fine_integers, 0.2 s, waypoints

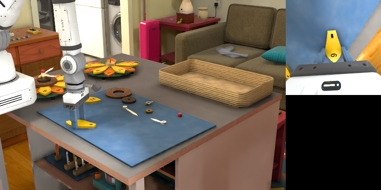R 199 -302 22, 0 0 -100, -91 -42 0, 52. Base. Camera -577 -1378 625, 67 65 -36, 69 -73 -2
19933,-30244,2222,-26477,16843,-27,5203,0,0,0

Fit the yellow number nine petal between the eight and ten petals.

19987,-30239,4086,-26468,16853,-35,4211,-2,0,1
